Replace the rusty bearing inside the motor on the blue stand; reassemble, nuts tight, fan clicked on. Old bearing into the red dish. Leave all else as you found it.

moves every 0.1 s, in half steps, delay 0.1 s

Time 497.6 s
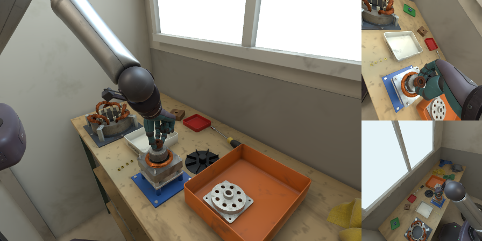C531 R478594377496599487530514594026t515526624i523567625m505567625r490543556l478542551e422478390

R497496488549500483500
R497496492539502487500
R497498497521502492500
R499496502495500502500
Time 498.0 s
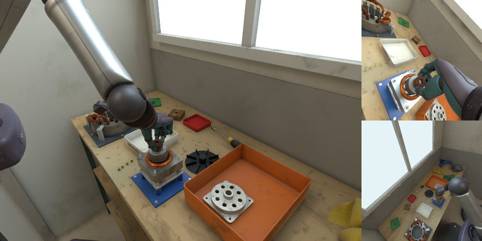C531 R477594376503600509531490595026t515526624i523567625m505567625r490543556l478542551e427478380

R499496506474500508500
R500496504473500507500
hold
R500496500490500502500
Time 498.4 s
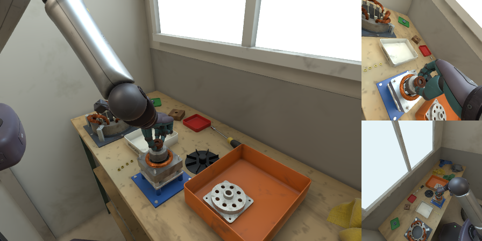C531 R477594376501600504531496595026t515526624i523567625m505567625r490543556l478542551e426478382

hold
hold
hold
R497498501484500506500e484504530
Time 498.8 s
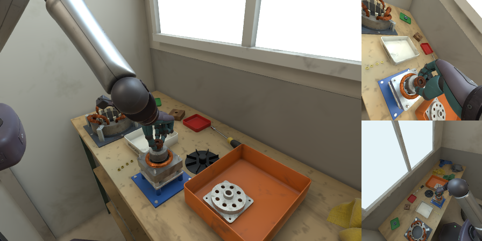C531 R478594376500600500531500595026t515526624i523567625m505567625r490543556l478542551e424477384

R498498504472500509500
R499498506470500508500
R500498504482500505500
R499496497505500498500
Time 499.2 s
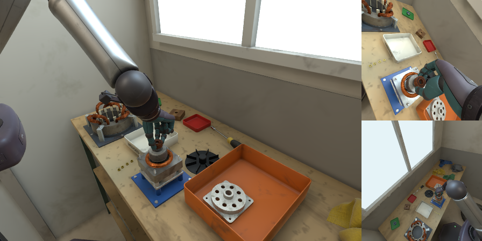C531 R477594377497599490531511595026t515526624i523567625m505567625r490543556l478542551e422478389

R498496490528500491500
R495496487544500485500
R497496488549500483500
R497496492539500487500
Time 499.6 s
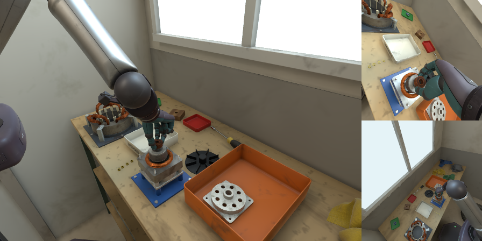C531 R477594376499600497531503595026t515526624i523567625m505567625r490543556l478542551e424478385

R497498497521500492500
R499496502495500502500
R499496506472500509500
R500496509456500515500
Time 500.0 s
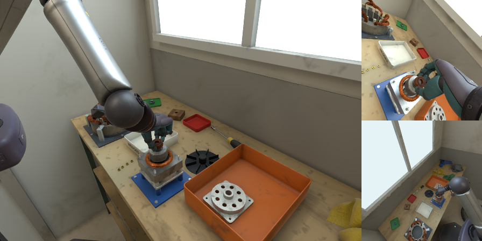C531 R477593376504599513530487594026t515526624i523567625m505567625r490543556l478542551e428479379

R502496510451500515500
R502496505462500511500
R501496503478500505500
R497496497505500498500
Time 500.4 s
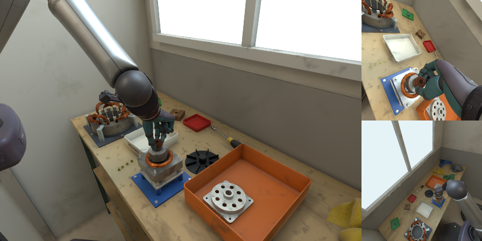C531 R477593377496599490530510595026t515526624i523567625m505567625r490543556l478542551e422478388

R495496491528500491500
R494496489544502485500
R497496488549502483500
R498496490539500487500
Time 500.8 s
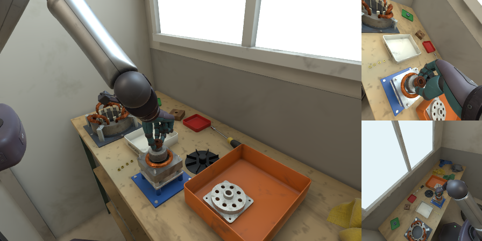C531 R477593376498600494530506595026t515526624i523567625m505567625r490543556l478542551e423477385

R498498495521500492500
R499496502496500500500
R499496506472500509500
R500496509456500515500
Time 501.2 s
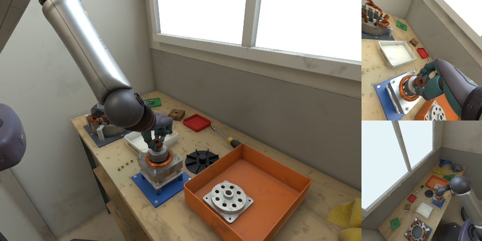C531 R477593376504599512531487594026t515526624i523567625m505567625r490543556l478542551e427478378

R502496510451500515500
R501496507462500511500
R501496503478500505500
R500496496505500498500
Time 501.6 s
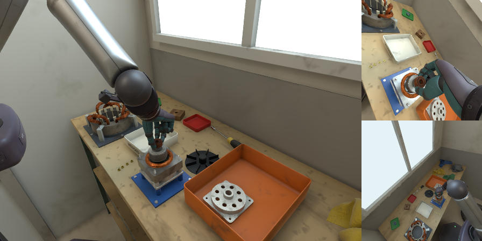C531 R477593377496599490530510595026t515526624i523567625m505567625r490543556l478542551e422477388

R497498492528500491500
R496496489544500485500
R496496489549500483500
R498496490539500487500
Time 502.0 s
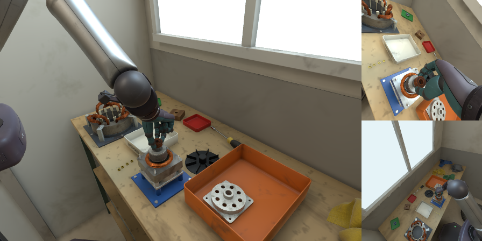C531 R477593376499600497531503595026t515526624i523567625m505567625r490543556l478542551e423477384

R498498495521500492500
R500498500496500500500
R499498506475500506500
R499496506473500507500
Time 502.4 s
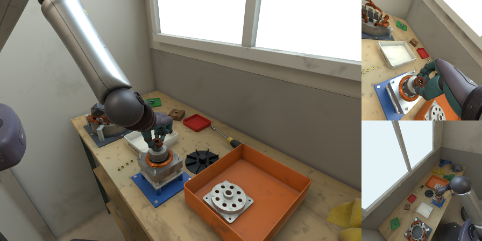C531 R478593376504599513530487594026t515526624i523567625m505567625r490543556l478542551e427478378

R500496504480500506500
hold
hold
hold
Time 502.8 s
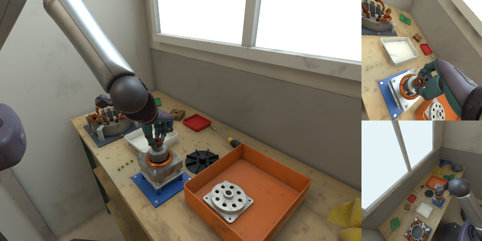C531 R478593377500600500531500595026t515526624i523567625m505567625r490543556l478542551e424477383

hold
R498496499
R496492498
R496488498
R496486498
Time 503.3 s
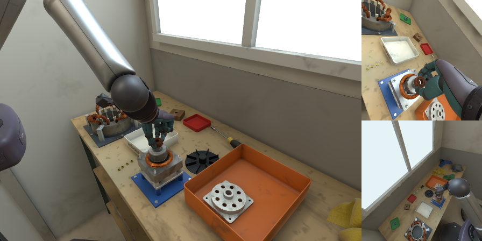C531 R478592376500600500531500595026t515526624i523567625m505567625r490543556l478542551e424476383

hold
hold
R499496497
hold
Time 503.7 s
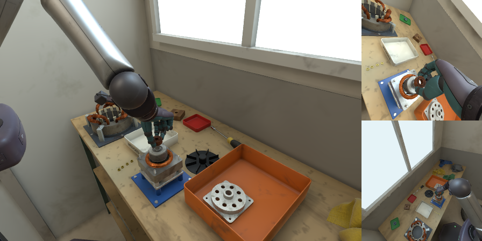C531 R477591376500600500531500595026t515526624i523567625m505567625r490543556l478542551e423475383

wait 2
R498492499
R498484499
R498476499
R499466502
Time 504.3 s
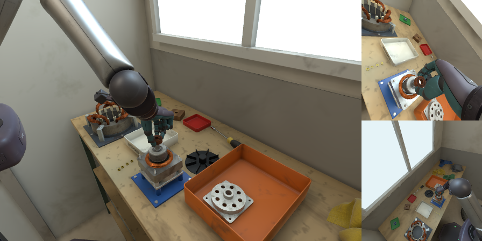C531 R477589376500600500531500595026t515526624i523567625m505567625r490543556l478542551e422475383

R502452510
R509442528
R526452569
R544468610
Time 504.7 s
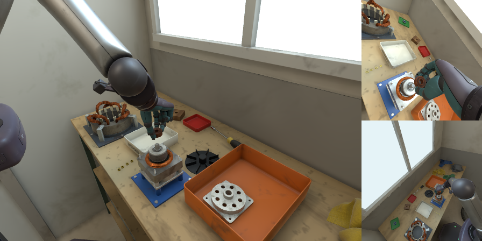C531 R478583378500600500531500595026t515526624i523567625m505567625r490543556l478542551e418472383

R557486645
R562494662
R563498670
R564496672
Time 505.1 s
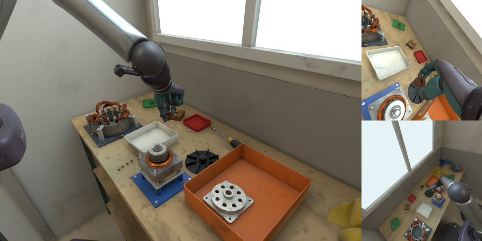C531 R487580399500600499530501595026t515526624i523567625m505567625r490543556l478542551e416473389

R566498673
R566498673
R566498673
R564500672
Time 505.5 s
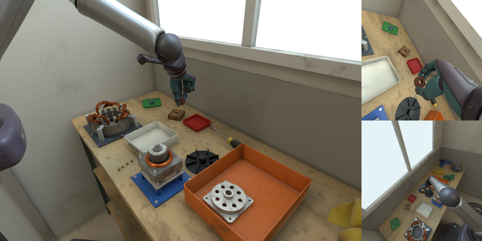C531 R497580425499600499530501595026t515526624i523567625m505567625r490543556l478542551e417481399

R564504668501502498500
R563512661
R555534639
R544556615
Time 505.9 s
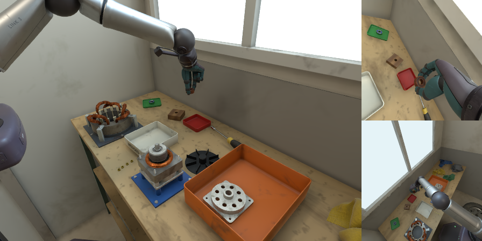C531 R507581450500600499531501595026t515526624i523567625m505567625r490543556l478542551e421494408

R532576580t502530489
R519586550
R511588525
R505586509
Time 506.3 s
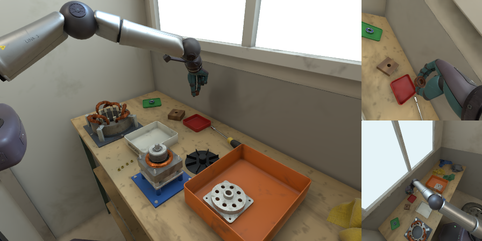C531 R512592464500600499531501595026t514526624i523567625m505567625r490543556l478542551e427510412

R502582501
R501580498
R499578497
R499578497
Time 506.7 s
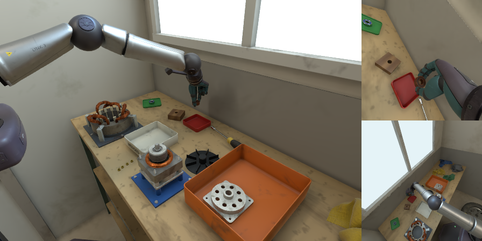C531 R512605465500600499531501595026t514526624i523567625m505567625r490543556l478542551e429518412

R499576497
R499570497
R499550497
hold
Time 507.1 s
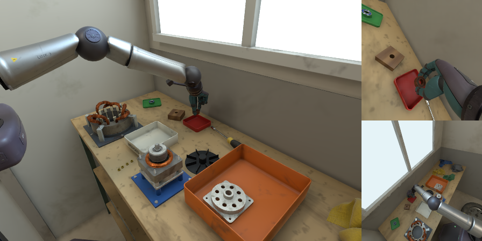C531 R513616465500600500531500595026t514526624i523567625m505567625r490543556l478542551e431526412

Rt504530489
hold
hold
R502514495
R508530493502500501500
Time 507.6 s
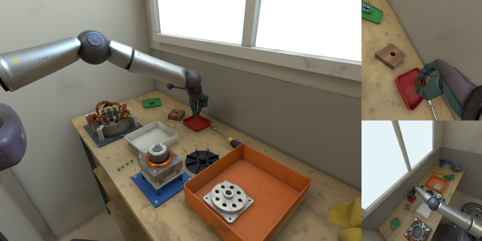C531 R513619464500600500531500595026t514526624i523567625m505567625r490543556l478542551e432528412

R509542491
R505542494
R502538495
R499534497
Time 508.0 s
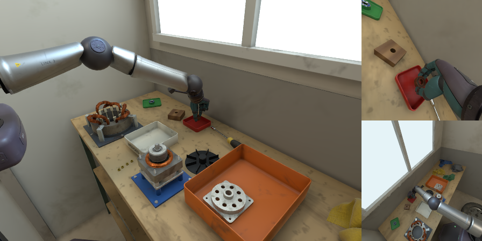C531 R514624464500600500531500595026t514526624i523567625m505567625r490543556l478542551e434533410

R499524497
hold
Rt505530489
hold
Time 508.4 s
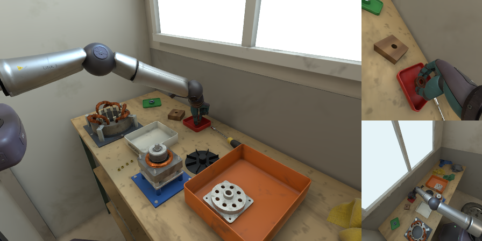C531 R514629464500600500531500595026t514526624i523567625m505567625r490543556l478542551e435537409

hold
hold
hold
R497496497
hold
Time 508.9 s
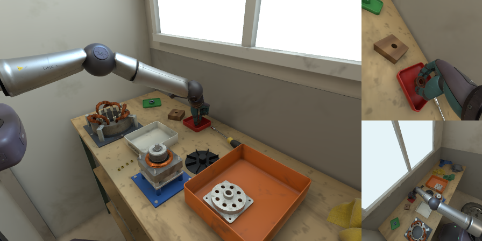C531 R514629464500600500531500595026t515526624i523567625m505567625r490543556l478542551e435537409

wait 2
R499498497
R499500497
R499502497
R499504497
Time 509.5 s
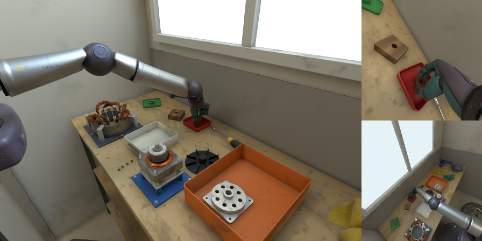C531 R514629464500600500531500595026t515526624i523567625m505567625r490543556l478542551e434537409

R499506497
R499506497
R499508497
R497506497
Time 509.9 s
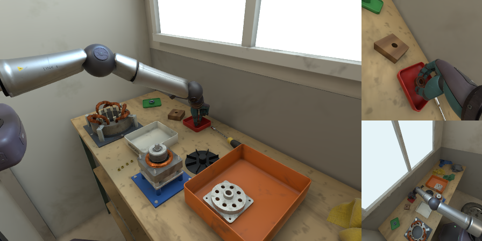C531 R514630464500600500531500595026t515526624i523567625m505567625r490543556l478542551e435538409

R497506497
R497508497
R499510497
R499498497
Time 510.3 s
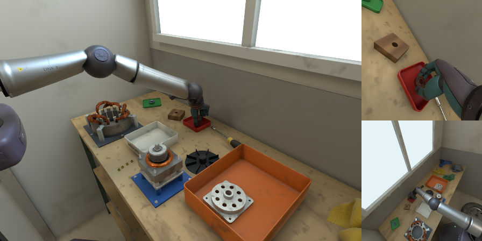C531 R514630464500600500531500595026t515526624i523567625m505567625r490543556l478542551e435538409

hold
hold
hold
hold
hold
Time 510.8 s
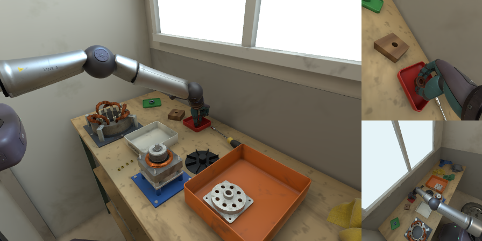C531 R514630463500600500531500595026t515526624i523567625m505567625r490543556l478542551e435539409

Rt501518495i499490498m501491497
Rt500503500i500498500m500498500
Rt500498500i500502500m500502500
Rt500497500i499504500m499504500
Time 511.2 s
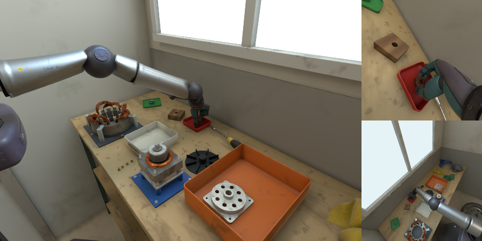C531 R514630464500600500531500595029t515524624i523568625m506568625r490543556l478542551e435538409

Rt500496500i499505500m500504500
Rt500497500m500503500
Rt500497500m500503500
hold
hold
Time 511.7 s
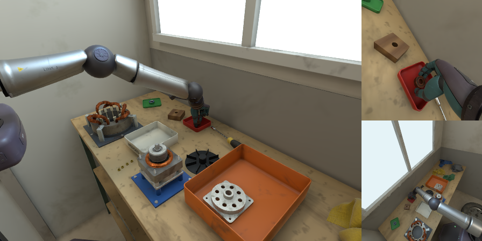C531 R514630463500600500531500595037t515521624i522573625m505572625r490543556l478542551e435538409

Rm500502500
R496488498
R496464498i501501499
R488438508i501500499
R467418529i501499500m500499500r500499502l500499501
R439420558500502500500r500498506l501498505
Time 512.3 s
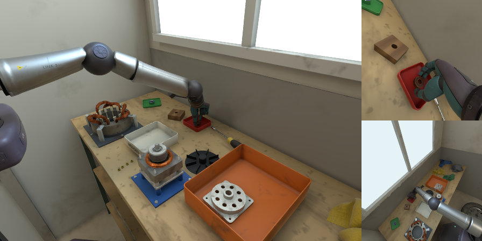C531 R514627464500600500531500595039t515520624i523573625m505574625r490543556l478542551e434535410

R411442585500504500500m501499500r500498504l500498504
R390468606500506500500t500501500r500497504l501498506
R380486614500506500500r500498504
R375494619500506500500i500501500l501500504
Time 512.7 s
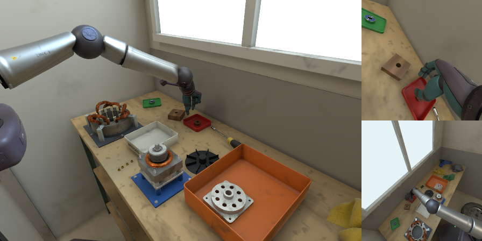C531 R503617474500600500533500594038t515520624i524572625m506573625r490541561l478540555e425524418

R375496619500506500500l500500502
R375496621500506500500r500501502
R375498621500506500500l500500501
R373498620500506500500
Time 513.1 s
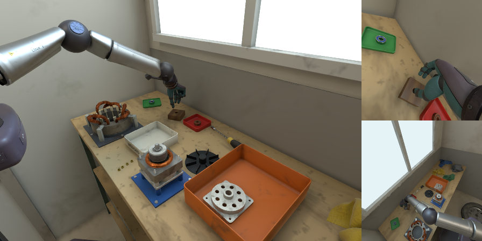C531 R485617493500600500536500593037t515521624i524573625m506573625r490539565l478539559e411522428

R373498620500506500500
R375496619501508498500
R376496617
R387500609501506498500
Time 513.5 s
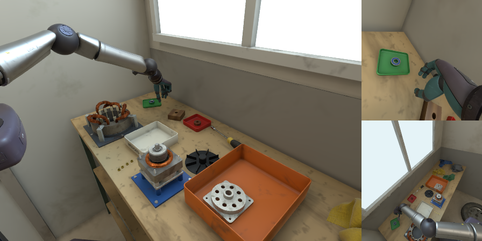C531 R466617511500600500539500592037t515521624i524573625m506573625r490540566l478539560e396525435

R408508586500504500500
R436514559
R464512532
hold
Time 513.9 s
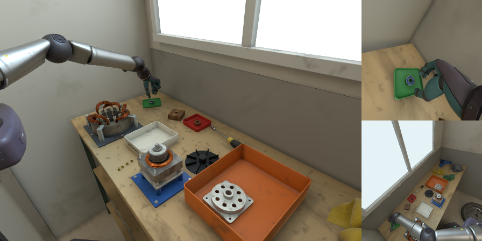C531 R451617526500600500541500591037t515521624i524573625m506573625r490540566l478539560e387533438

hold
R496498498
hold
hold
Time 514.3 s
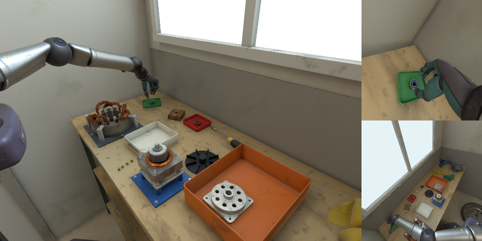C531 R449619528500600500542500591037t515521624i524573625m506573625r490540566l478539560e387535438

hold
hold
R502496496
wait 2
R502512495500502500500t500496500i500503500m500504500
R502528495
R504542495i500503500
R504546495
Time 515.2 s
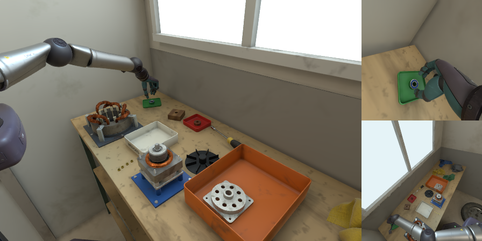C531 R449620528500600500542500591042t515518624i524575625m506576625r490540566l478539560e387536438

R502542496
R500536496
R499528497
R500522496
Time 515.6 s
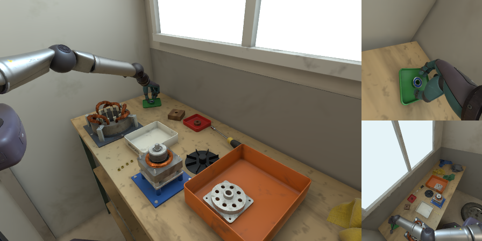C531 R449627528500600500542500591045t515517624i524577625m506577625r490540566l478539560e389542438

R500514496
hold
R499502497
hold
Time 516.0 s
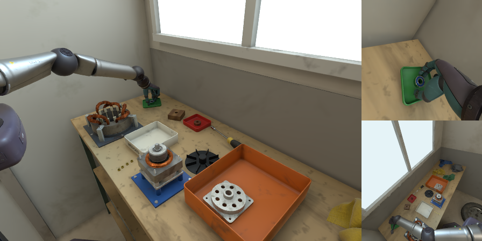C531 R449630528500600500542500591045t515517624i524577625m506577625r490540566l478539560e390544437

hold
hold
Rt500506500i500495500m500495500
hold
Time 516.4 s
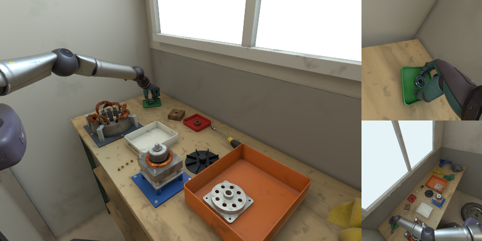C531 R449630528500600500542500591045t515517624i524577625m506577625r490540566l478539560e390545437

Ri500495500
Rt500504500i500495500m500495500
Rt500503500i500495500
Rt500503500i500495500m500495500
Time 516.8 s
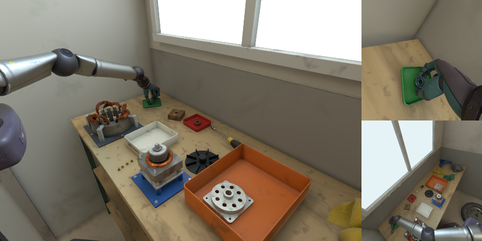C531 R449630528500600500542500591033t515523624i524571625m506571625r490540566l478539560e390545437

Rt501500500i500499500m499500500
Rt501512497i499496498m500495498r500500499l501500499
Rt502524493i499490497m500490496r500500497l501500497
Rt503531489i498486496m500486495
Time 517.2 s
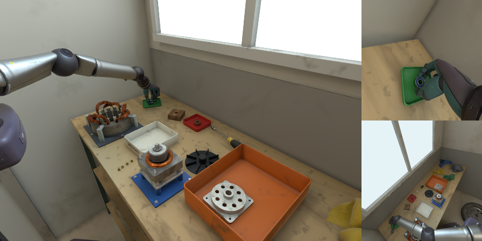C531 R449630528500600500542500591029t515525624i524568625m506569625r490540565l479539559e390544437

Rt503529490i498486496m499486495r500500497
Rt503529490i498485496m499485495r500500497l501500497
Rm499485494
Rr500500497
